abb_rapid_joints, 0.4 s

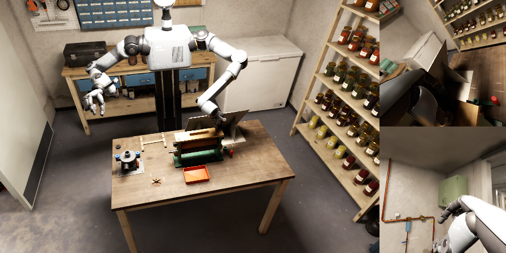R joints -11 60 5 122 -8 -41 104, 593 -420 557, 81 14 -57, 51 -63 58, 19, tips 16 22 123, 26 70 125, 6 44 75, -13 40 67. L joints 71 52 -93 99 93 -98 -161, 475 236 253, 0 0 -100, 74 -67 0, 30, tips 17 -24 124, 26 -70 125, 6 -72 125, -14 -43 56. Torso joints 917. Base. Camera 1579 -203 1288, -73 17 -66, 22 98 1
T_ROB_R: MoveAbsJ [-11.0,59.9,5.0,122.1,-7.8,-40.6,103.7], vmax, fine, tool0;
T_ROB_R: g_MoveTo 18.8;
T_ROB_R: Set_thumb [16.5,21.9,123.1];
T_ROB_R: Set_index [25.6,70.5,125.1];
T_ROB_R: Set_middle [5.6,43.9,75.0];
T_ROB_R: Set_ring [-13.1,40.3,66.7];
T_ROB_L: MoveAbsJ [71.0,52.3,-92.8,99.1,92.9,-98.4,-160.6], vmax, fine, tool0;
T_ROB_L: g_MoveTo 30.1;
T_ROB_L: Set_thumb [17.1,-24.5,123.7];
T_ROB_L: Set_index [25.6,-70.4,125.1];
T_ROB_L: Set_middle [5.6,-71.8,124.9];
T_ROB_L: Set_ring [-13.6,-43.2,56.1];
Set_torso [917.3];
Set_base [0.0,0.0,0.0];

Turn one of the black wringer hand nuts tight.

T_ROB_R: MoveAbsJ [-11.0,60.0,4.9,122.2,-7.9,-40.8,103.7], vmax, fine, tool0;
T_ROB_R: g_MoveTo 18.7;
T_ROB_R: Set_thumb [16.6,22.0,123.1];
T_ROB_R: Set_index [25.8,70.5,125.1];
T_ROB_R: Set_middle [5.6,44.0,75.0];
T_ROB_R: Set_ring [-13.3,40.3,66.0];
T_ROB_L: MoveAbsJ [67.1,53.2,-85.4,90.3,106.4,-96.1,-141.0], vmax, fine, tool0;
T_ROB_L: g_MoveTo 41.1;
T_ROB_L: Set_thumb [17.1,-18.5,123.7];
T_ROB_L: Set_index [26.8,-76.8,124.2];
T_ROB_L: Set_middle [5.6,-75.9,124.9];
T_ROB_L: Set_ring [-13.5,-40.3,64.6];
Set_base [0.1,0.0,0.0];
